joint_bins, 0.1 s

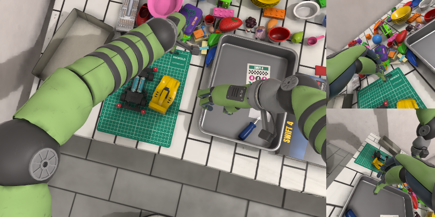R joints -14 52 -7 88 35 39 -102, 660 -15 669, 1 0 -100, 10 99 0, 36, tips 15 16 147, 23 66 144, 6 67 144. L joints 1 64 9 68 -61 26 42, 826 148 608, -8 0 -100, -99 7 8, 13, tips 15 -28 146, 23 -56 144, 6 -56 144. Torso joints 267. Camera 454 86 1480, 21 5 -98, 24 -97 0

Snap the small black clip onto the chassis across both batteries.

128 128 128 128 128 128 128 77 128 128 128 128 128 128 128 128 128 128 130 126 127 127 126 129 27 128 128 128 128 128 128 128 128 128 128
